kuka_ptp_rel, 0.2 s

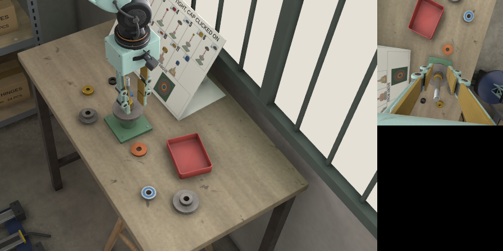R joints 20 45 91 -1 43 -113, 834 -294 147, 0 -2 -100, -100 -7 0, 42. Torso joints 161. Camera 309 -1225 1379, 39 49 -78, 84 -54 7

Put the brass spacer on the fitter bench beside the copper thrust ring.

PTP_REL {A1 -1.66, A2 -0.14, A3 1.63, A4 -0.01, A5 -1.49, A6 1.68}
